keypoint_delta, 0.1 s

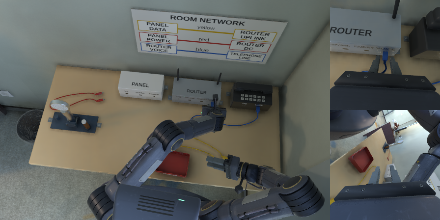R 169 1259 296, -90 29 33, -18 -93 32, 29. L 219 1423 610, 7 77 63, 99 1 -12, 29. Base. Camera 1471, -1 92 39, 100 1 0

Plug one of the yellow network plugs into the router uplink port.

R503501499502504500502506504 L500490496 B500500500
